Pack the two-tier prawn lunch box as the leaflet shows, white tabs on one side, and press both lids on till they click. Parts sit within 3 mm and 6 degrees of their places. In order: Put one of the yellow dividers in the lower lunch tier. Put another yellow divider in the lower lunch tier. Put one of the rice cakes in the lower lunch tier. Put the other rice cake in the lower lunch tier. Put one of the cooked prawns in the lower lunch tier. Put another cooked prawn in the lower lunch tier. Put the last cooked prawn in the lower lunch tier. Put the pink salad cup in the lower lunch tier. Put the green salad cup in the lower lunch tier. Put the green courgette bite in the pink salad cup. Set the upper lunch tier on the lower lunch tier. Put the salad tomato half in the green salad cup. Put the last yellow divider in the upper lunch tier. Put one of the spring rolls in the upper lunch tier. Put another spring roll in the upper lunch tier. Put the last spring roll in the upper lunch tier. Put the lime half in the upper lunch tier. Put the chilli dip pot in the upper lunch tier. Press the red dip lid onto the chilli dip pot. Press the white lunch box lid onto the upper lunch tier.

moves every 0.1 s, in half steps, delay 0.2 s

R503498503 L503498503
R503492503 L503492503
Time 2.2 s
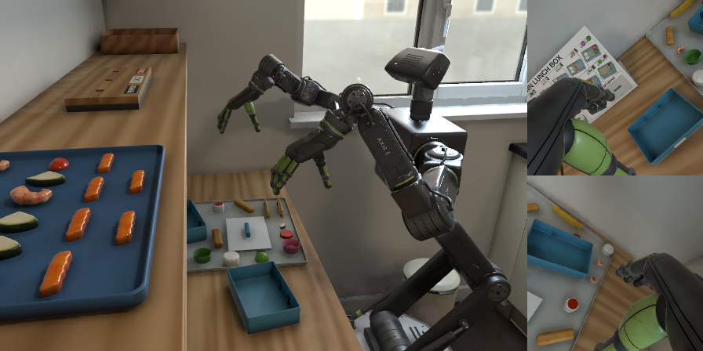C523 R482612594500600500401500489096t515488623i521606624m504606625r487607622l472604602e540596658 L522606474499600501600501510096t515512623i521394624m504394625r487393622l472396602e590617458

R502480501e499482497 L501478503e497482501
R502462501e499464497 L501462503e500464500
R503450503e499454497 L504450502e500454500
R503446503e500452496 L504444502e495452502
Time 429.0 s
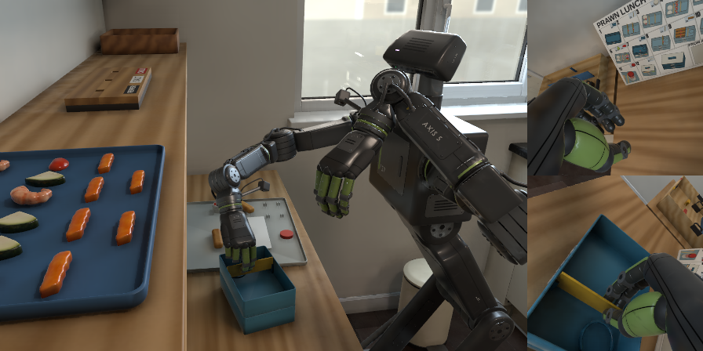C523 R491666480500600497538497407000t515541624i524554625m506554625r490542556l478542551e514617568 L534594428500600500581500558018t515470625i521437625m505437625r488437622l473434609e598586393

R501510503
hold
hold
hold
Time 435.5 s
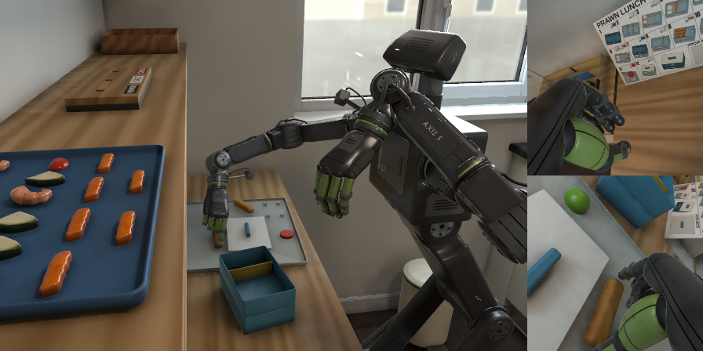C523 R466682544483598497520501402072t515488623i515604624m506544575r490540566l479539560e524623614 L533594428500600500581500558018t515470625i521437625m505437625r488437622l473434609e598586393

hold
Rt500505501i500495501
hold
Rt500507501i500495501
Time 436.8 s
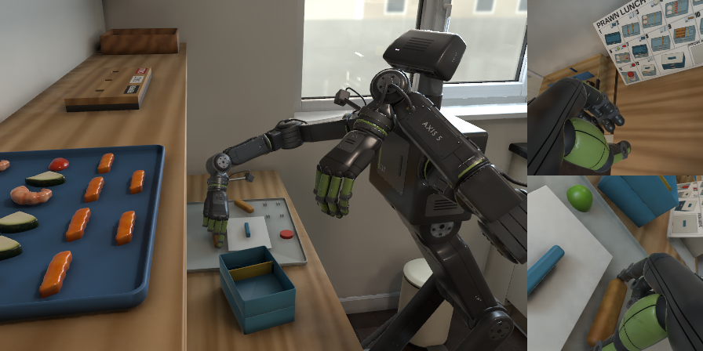C523 R466682544483598497520501402062t515494625i515599626m506544570r490541562l479539557e524623614 L533594428500600500581500558018t515470625i521437625m505437625r488437622l473434609e598586393

R500498500
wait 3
R502492501
R502482501
R502466501
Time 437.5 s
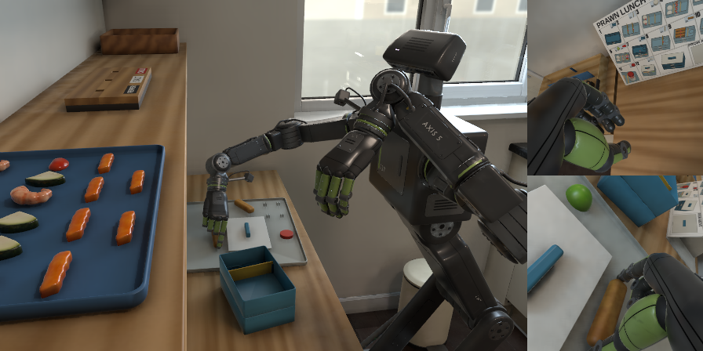C523 R466682543483598497520501402062t515495625i515599626m506544570r490541562l479539557e524622614 L533594428500600500581500558018t515470625i521437625m505437625r488437622l473434609e598586393

R502456501
R502452501
R504456502
R502470501
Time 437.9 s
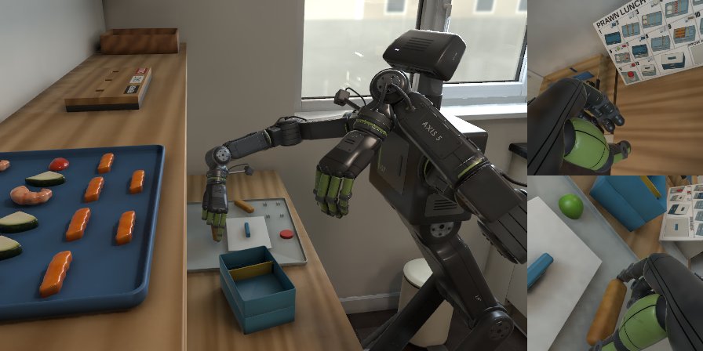C523 R466675543483598497520501402062t515495625i515599626m506544570r490541562l479539557e524620615 L533594428500600500581500558018t515470625i521437625m505437625r488437622l473434609e598586393

hold
hold
hold
R502472501
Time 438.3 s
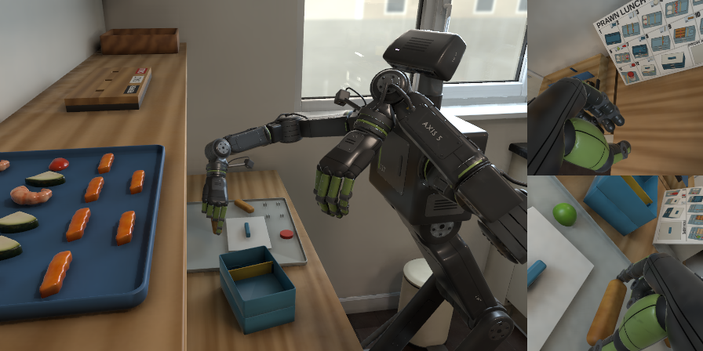C523 R466670543483598497520501402061t515495625i515599626m506544570r490541562l479539557e524618616 L533594428500600500581500558018t515470625i521437625m505437625r488437622l473434609e598586393

R503444499498500499500
R503424495e493464501
R507426483
R514450453500496500500
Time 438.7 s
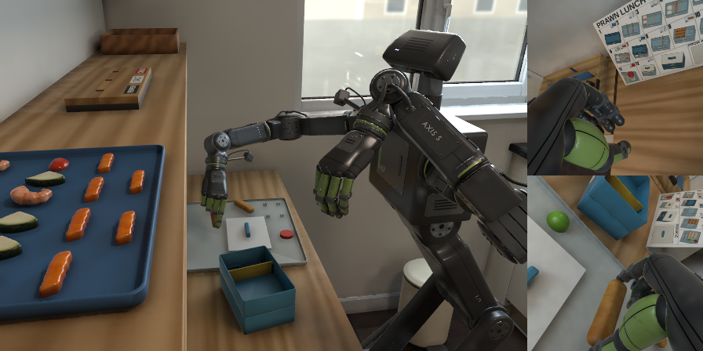C523 R466661543483598496520500402061t515495625i515598626m506544570r490541562l479539557e523613616 L533594428500600500581500558018t515470625i521437625m505437625r488437622l473434609e598586393

R517478421500492500500
R521494405501492498500
R522496403500494500500e473492436
R521496405498494499500
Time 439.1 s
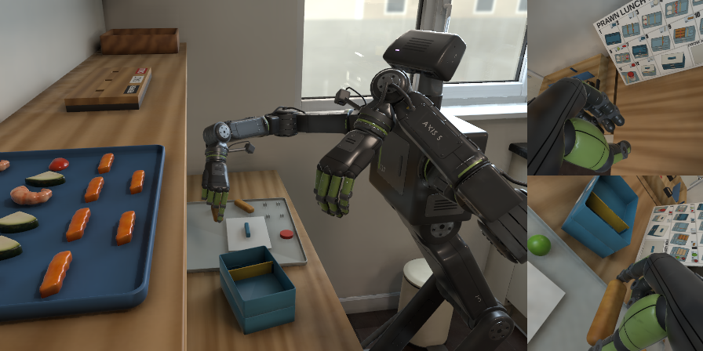C523 R469654528484599496524500403061t515495625i515598626m506544570r490541562l479539557e518611607 L533594428500600500581500558018t515470625i521437625m505437625r488437622l473434609e598586393

R522494407498492499500
R523496406497492501500
R523494406499494502500
R522496407500494500500e490494417
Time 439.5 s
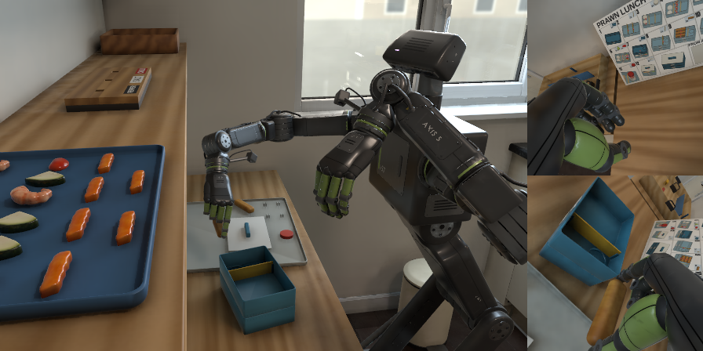C523 R474654506485599494530499404061t515495625i515598626m506544570r490541562l479539557e514610592 L533594428500600500581500558018t515470625i521437625m505437625r488437622l473434609e598586393

R520496407498492499500t499502500m500500499r500500499l500501499e497494417
R520496407497492501500e500494411
R522496407499494502500
R524494408500494500500
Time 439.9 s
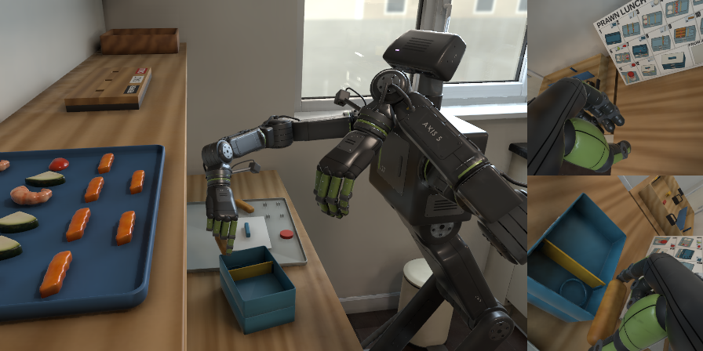C523 R477653487486599493534499406061t515495625i515598626m506544569r490541562l479540556e512609579 L533594427500600500581500558018t515470625i521437625m505437625r488437622l473434609e598586393

R522494412498492499500e519490399
R517506430497494501500t501502500e520486420
R511516454
R506512480i500497501
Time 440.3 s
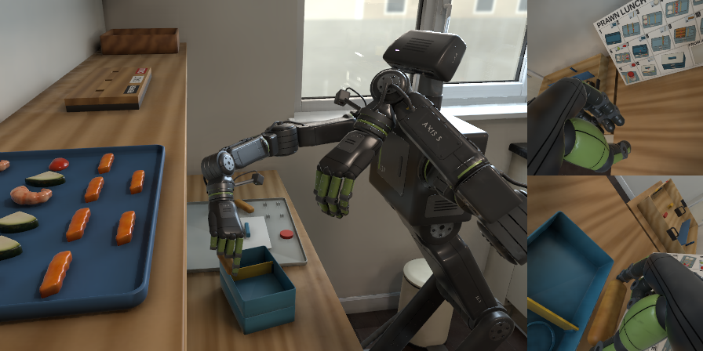C523 R482653467487599492539498408061t515495625i515598626m506544569r490541562l479540556e515608558 L534594427500600500581500558018t515470625i521437625m505437625r488437622l473434609e598586393

hold
R502498505
hold
hold
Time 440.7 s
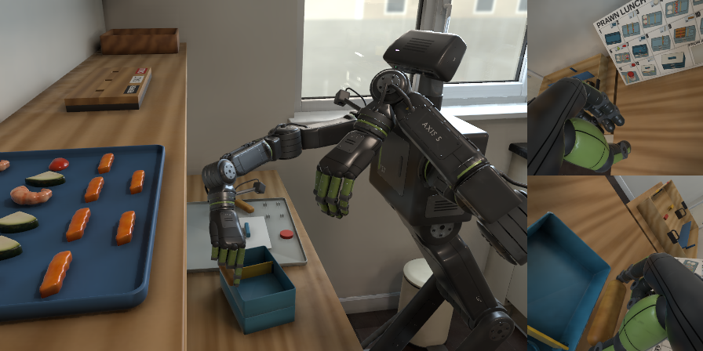C523 R483656463486599492539498408061t515495624i515598626m506544569r490541562l479540556e517607551 L533594428500600500581500558018t515470625i521437625m505437625r488437622l473434609e597586393

hold
R527500501496498498500
R549504501495496497500
R546514502494498499500
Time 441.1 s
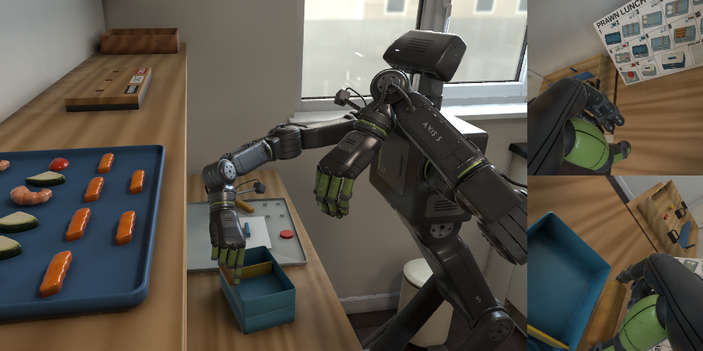C523 R483656462486599491539498408061t515495624i515597626m506544569r490541562l479540556e517608551 L533594427500600500581500558018t515470625i521437625m505437625r488437622l473434609e598586393

R533526502
R517540502498500499500
R508544502
R504538502
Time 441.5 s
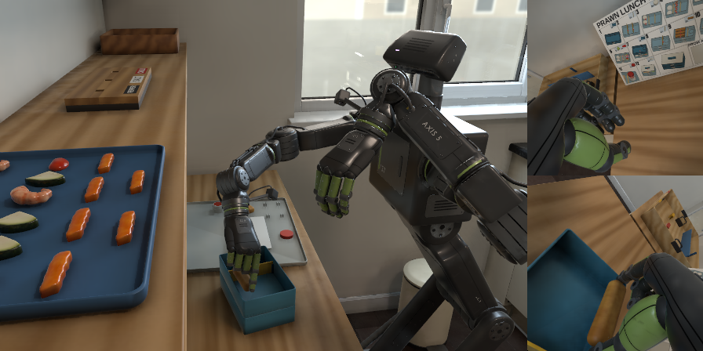C523 R492662462487598488541494409061t515495624i515597626m506544569r490541562l479540556e516613557 L534594428500600500582500558018t515470625i521437625m505437625r488437622l473434609e598586393

R501526503e504510493
R503520504
R501512503
R501506503
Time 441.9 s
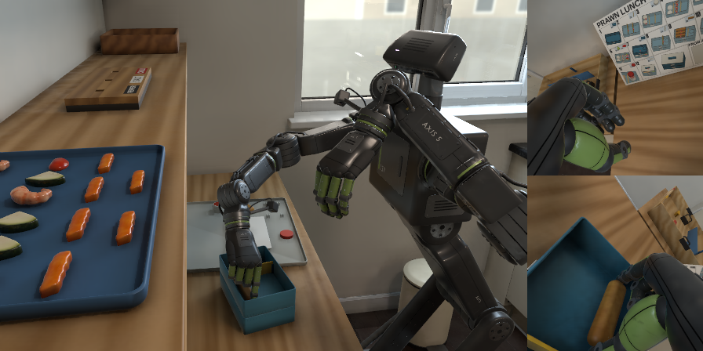C523 R492669462488599488541494409061t515495624i515597626m506544569r490541562l479540556e516616557 L533594427500600500581500558018t515470625i521437625m505437625r488437622l473434609e598586393

hold
hold
hold
hold
R503498504
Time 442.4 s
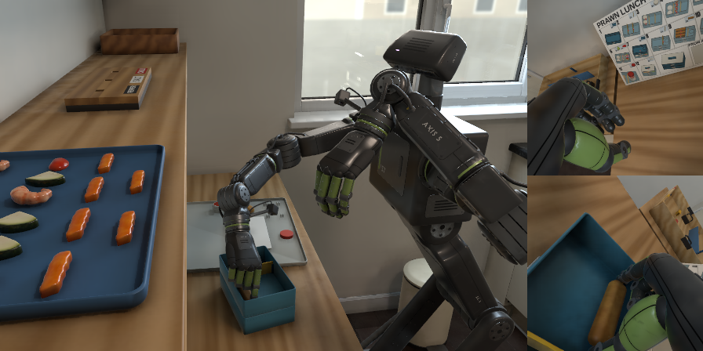C523 R492670462488599488541494409060t515495624i515597626m506544569r490541562l479540556e517617557 L533594428500600500581500558018t515470625i521437625m505437625r488437622l473434609e598586393

hold
R503498504
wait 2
Rt500501500i500499500
Rt501500500i500501500
Rt500498500i500502499
Rt500498500i500504499
Rt500498500
hold
